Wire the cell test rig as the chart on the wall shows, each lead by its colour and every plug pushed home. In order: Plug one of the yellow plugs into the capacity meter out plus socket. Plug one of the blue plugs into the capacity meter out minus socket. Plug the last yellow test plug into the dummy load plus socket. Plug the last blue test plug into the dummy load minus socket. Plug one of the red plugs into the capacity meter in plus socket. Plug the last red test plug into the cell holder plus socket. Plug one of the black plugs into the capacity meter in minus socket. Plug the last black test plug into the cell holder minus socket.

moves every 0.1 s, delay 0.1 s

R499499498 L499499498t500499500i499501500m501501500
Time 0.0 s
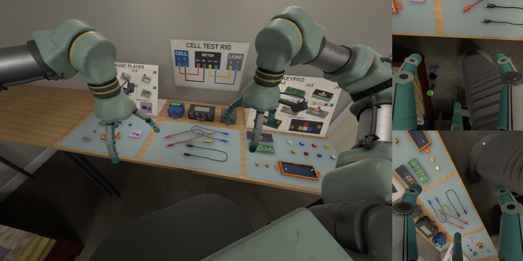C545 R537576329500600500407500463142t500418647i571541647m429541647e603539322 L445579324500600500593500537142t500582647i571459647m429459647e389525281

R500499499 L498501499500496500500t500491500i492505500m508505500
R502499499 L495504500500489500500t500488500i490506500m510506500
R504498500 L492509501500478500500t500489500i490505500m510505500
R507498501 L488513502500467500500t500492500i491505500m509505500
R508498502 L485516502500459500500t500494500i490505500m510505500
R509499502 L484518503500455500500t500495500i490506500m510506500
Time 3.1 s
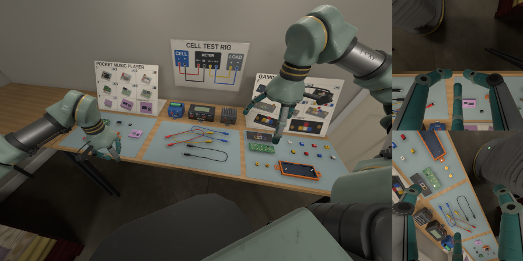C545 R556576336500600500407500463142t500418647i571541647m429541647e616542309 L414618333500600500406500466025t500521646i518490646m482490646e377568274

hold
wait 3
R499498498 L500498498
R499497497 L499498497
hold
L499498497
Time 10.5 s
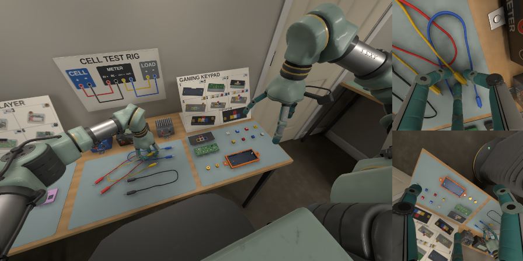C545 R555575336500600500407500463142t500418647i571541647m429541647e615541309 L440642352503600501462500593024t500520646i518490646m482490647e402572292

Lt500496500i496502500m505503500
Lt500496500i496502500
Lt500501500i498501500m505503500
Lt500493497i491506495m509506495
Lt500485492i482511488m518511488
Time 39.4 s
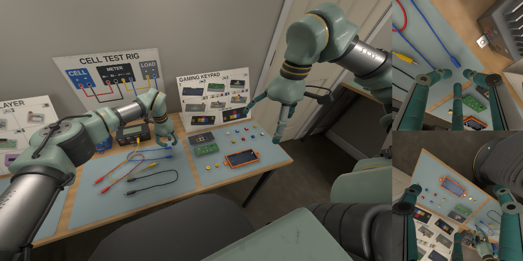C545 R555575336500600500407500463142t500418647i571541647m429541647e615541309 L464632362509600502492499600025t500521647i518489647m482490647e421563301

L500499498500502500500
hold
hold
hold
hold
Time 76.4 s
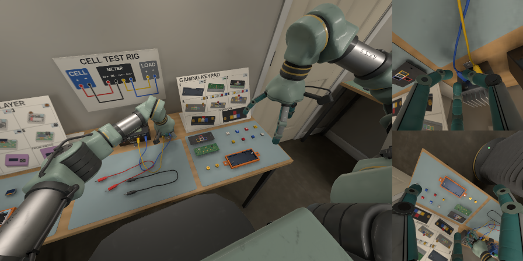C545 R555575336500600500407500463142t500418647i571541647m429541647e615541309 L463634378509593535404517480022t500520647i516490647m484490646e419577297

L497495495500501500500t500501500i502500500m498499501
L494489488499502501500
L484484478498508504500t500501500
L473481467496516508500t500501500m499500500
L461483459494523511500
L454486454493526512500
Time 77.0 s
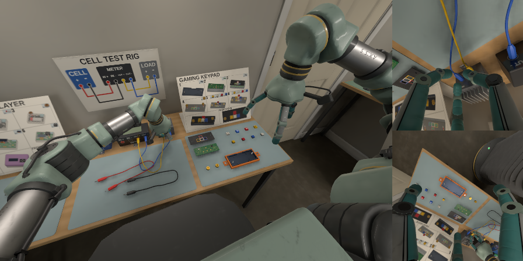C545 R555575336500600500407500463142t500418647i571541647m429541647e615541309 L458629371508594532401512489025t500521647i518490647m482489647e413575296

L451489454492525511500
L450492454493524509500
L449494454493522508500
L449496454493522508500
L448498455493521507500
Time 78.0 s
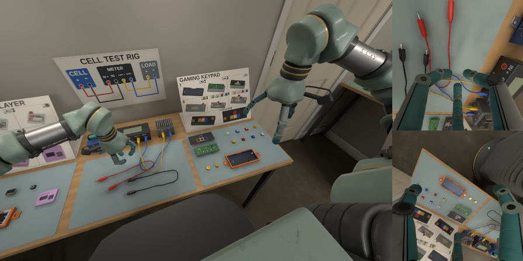C545 R556575336500600500407500463142t500418647i571541647m429541647e615542309 L418627337499599511413493550025t500521647i518490647m482490647e378561276

L453509461489529506500
L461511468489528505500
L473511478490525504500
L484510487492520503500
L493507493495514502500
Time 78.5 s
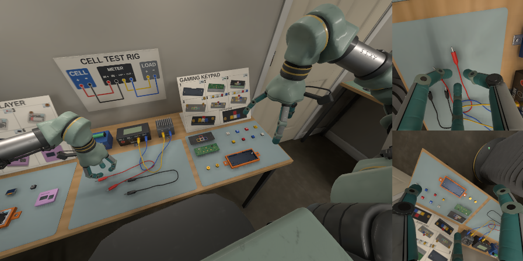C545 R556575336500600500407500463142t500418647i571541647m429541647e616542309 L402631324494600499437497578025t500521647i518490647m482490647e369557266

hold
hold
L499499499
hold
hold
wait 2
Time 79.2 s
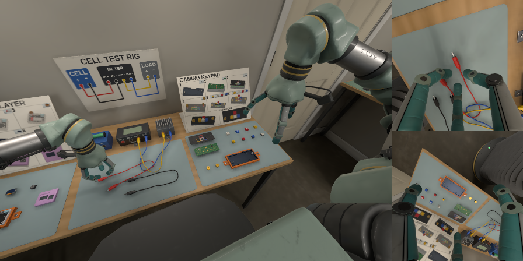C545 R556575336500600500407500463142t500418647i571541647m429541647e616542309 L401632323492600496445499583025t500521647i518490647m482490647e370557266

hold
L497503497
L495508496
L492515494
L492518494500499500500
L493520495
L495519497
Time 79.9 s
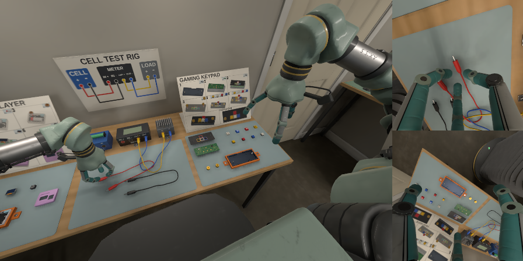C545 R556575336500600500407500463142t500418647i571541647m429541647e616542309 L399636322492600496445499583025t500521647i518490647m482490647e369559265

L497517498
L499513498
hold
L500503498
hold
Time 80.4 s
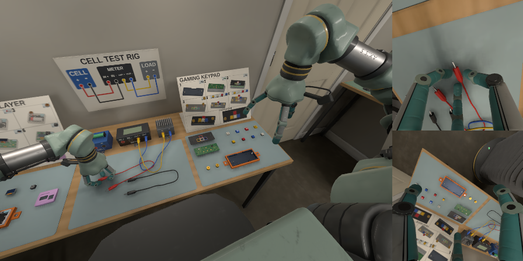C545 R556575336500600500407500463142t500418647i571541647m429541647e616542309 L398642321492600496444499583025t500521647i518490647m482490646e369563265

hold
Lt500496500i496502500m502501501
Lt500495500m503502501
Lt500495500i496502500
Lt500495500i495503500m504502500
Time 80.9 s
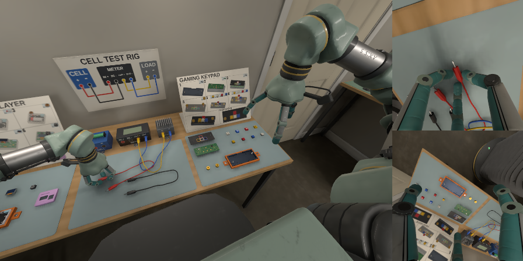C545 R556575336500600500407500463142t500418647i571541647m429541647e615542309 L398642322492600497444499583019t500517647i515491647m484491646e369563265

Lt500495500m504502500
Lt500499500i499500500m504502500
Lt500491496i490506494m510506495
L499502498t500483491i480512487m520512488
Lt500477487i474516481m526515481
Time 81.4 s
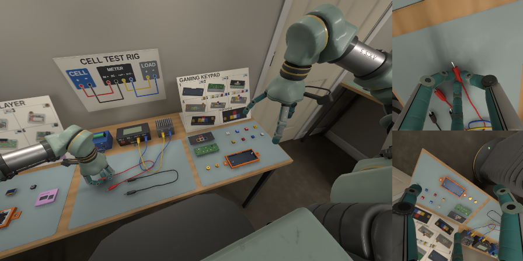C545 R556575336500600500407500463142t500418647i571541647m429541647e615542309 L398642322492600497444499583010t500514647i510493645m489492646e369563265

Lt500479488i479515485m521514485
Lt500481490i484514487m516513488
Lt500481489i483515486m517513487
Lt500481489i483515485m518514486
Lt500480488i482516484m519515485
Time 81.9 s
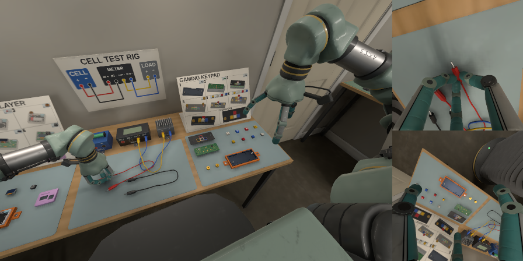C545 R556575336500600500407500463142t500418647i571541647m429541647e615542309 L398643322492600496444499583005t500512646i505492644m493492644e369563265

hold
L499498498
L499493499
L500486499500503500500
L502480501500509501500
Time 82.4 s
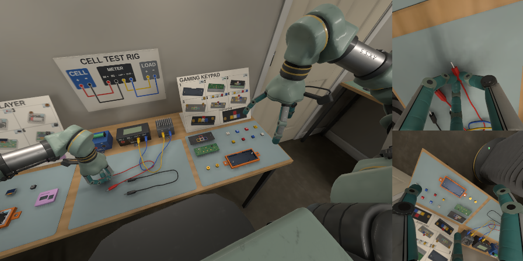C545 R556575336500600500407500463142t500418647i571541647m429541647e616542309 L398642321492600496444499583004t500512646i505492644m493492644e369563265

L504476502499518501500
L506476505499529502500
L509479507498537503500
L512482509498542504500
L513486511498543504500
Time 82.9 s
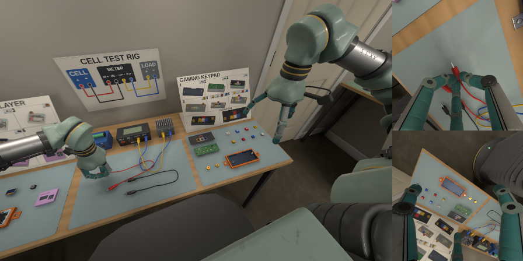C545 R556575336500600500407500463142t500418647i571541647m429541647e616542309 L400634323489599498472499596004t500512646i505492644m493492644e370556267

L515489513498544504500
L517492514497544504500
L518494515496544505500
L518497516496543505500i481516484m520515484
L517498517495543506500
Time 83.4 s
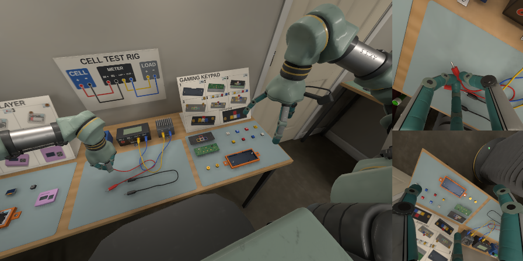C545 R556575336500600500407500463142t500418647i571541647m429541647e616542309 L406631329483598502531503595004t500512646i505492644m493492644e375550273

L516500516495543506500
L514501515494543506500
L511502512495541506500
L508503509495535505500
L504503506496528504500
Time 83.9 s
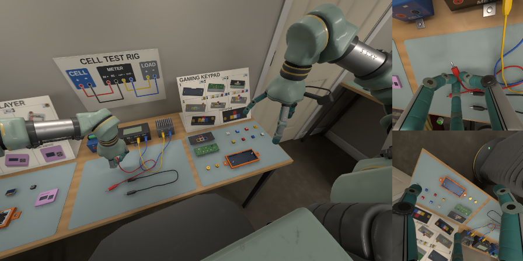C545 R556575336500600500407500463142t500418647i571541647m429541647e615542309 L412631335477597507577514562004t500512645i504492644m493492644e383546281

L502502504497520503500
L500500502498513502500
hold
L500499499500503501500
hold
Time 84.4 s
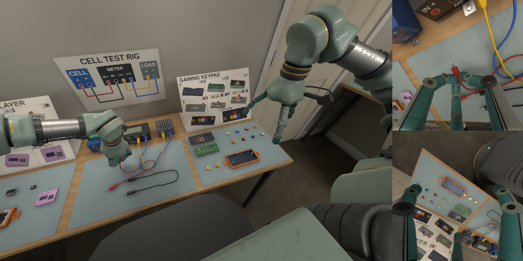C545 R556575336500600500407500463142t500418647i571541647m429541647e615542309 L412632337476597509589519542004t500512645i504492644m493492644e385545283

hold
hold
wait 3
L497500508
L493501518
L490503530500500499500
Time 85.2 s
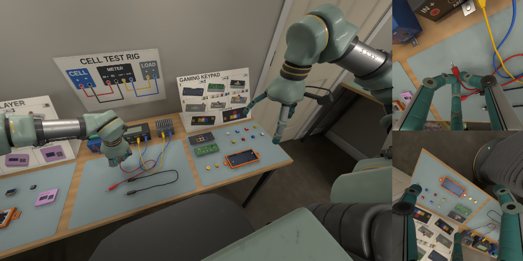C545 R556575336500600500407500463142t500418647i571541647m429541647e615542309 L412632337475596509589519542004t500512645i504492644m493492644e386545283

L487505538
L486508540
L487510538
L489509531500500500500t500481490m520515483
L492507523
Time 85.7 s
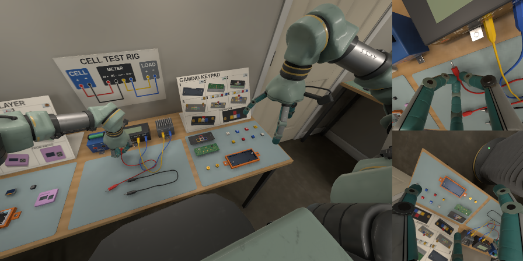C545 R556575336500600500407500463142t500418647i571541647m429541647e615542309 L408635351476597508589519542004t500512645i504492644m493492644e392550289

L494503516
L495501511
L496499508
L497498506t500481489m519515484
hold
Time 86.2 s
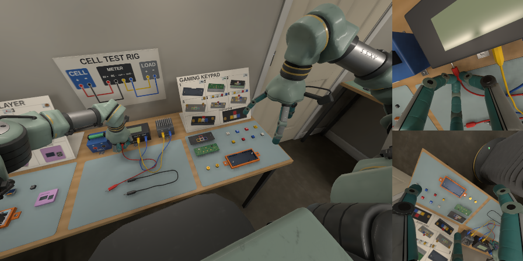C545 R556575336500600500407500463142t500418647i571541647m429541647e615542309 L405637359476597508589519542004t500512646i504492644m493492644e398554292

hold
hold
hold
L498499500501500500500t500476485i477519477m525518477
L498498501503501501500t500475484i476520476m526519476
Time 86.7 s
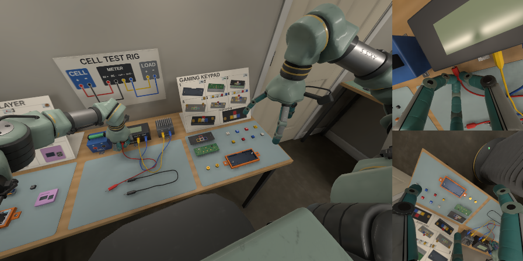C545 R555575336500600500407500463142t500418647i571541647m429541647e615542309 L405637360476597508589519542004t500512646i504492644m493492644e399554293

L497497503504501501500i475520475
L497496504506502502500
L496496505506502502500m527519475
L496496506507502502500
L496497506507502502500
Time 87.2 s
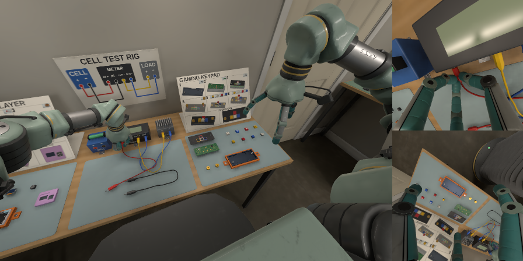C545 R555575336500600500407500463142t500418647i571541647m429541647e615542309 L405637361475596513589518541004t500511645i503492644m493492644e397554292

L496496507507502502500
L495496508507501502500
L495497509507501502500
L495497509
L496498506504500501500
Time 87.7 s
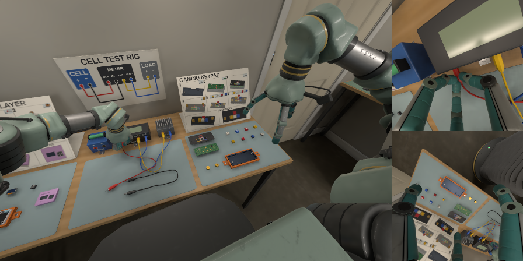C545 R555575336500600500407500463142t500418647i571541647m429541647e615542310 L404636363473594520590517540004t500511645i502492644m492492645e395554291

hold
Lt500475483
L496498506
hold
hold
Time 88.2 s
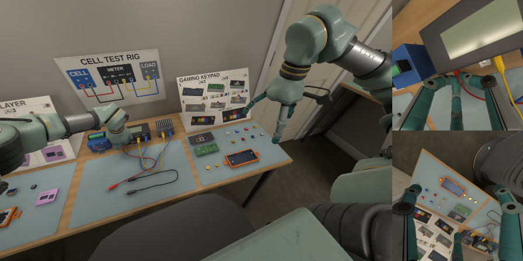C545 R555575337500600500407500463142t500418647i571541647m429541647e615542310 L404636364473594522590516541004t500511645i502491644m492492645e395554291

L497498500
L499498495
L499498494
hold
hold
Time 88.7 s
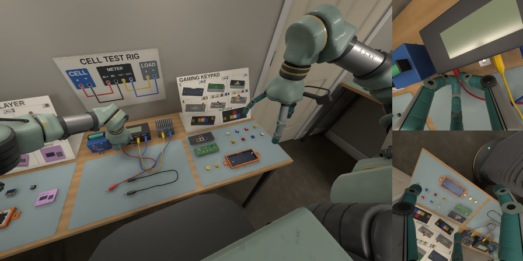C545 R555575336500600500407500463142t500418647i571541647m429541647e615542309 L405636362473593523590516540004t500510645i503492644m493492644e394553289

hold
hold
hold
Lt500487493i487511489m515511489
L499497497t500499500i499500500m500500501
L500497496t500501500i501499500m499499500
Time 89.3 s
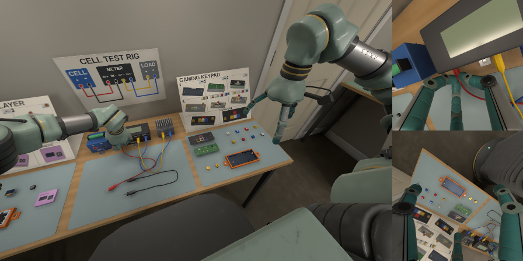C545 R556575336500600500407500463142t500418647i571541647m429541647e615542309 L404636362473593524590516541004t500511645i503492644m493492644e393553289

L500496495t500502500i502498500m498498500
L501494492t500503499i502497499m497498499
L502491490t500505500i507497500m496498500
L502492491t500506500i509499501m495499501
Lt500504501i509500502m495500502
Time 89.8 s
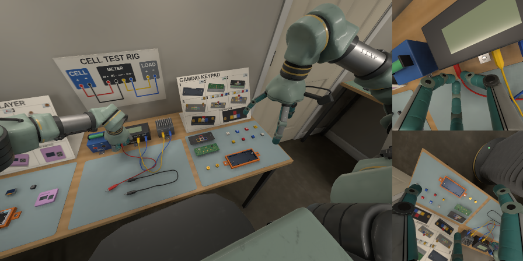C545 R556575336500600500407500463142t500418647i571541647m429541647e615542309 L405635361472593523590516541012t500515645i507490644m489490645e392551288

Lm496500502
L500498498i504500501m497500501
hold
hold
L501492493501498499500t500501500i502500500m498500500
L503486486501493498500
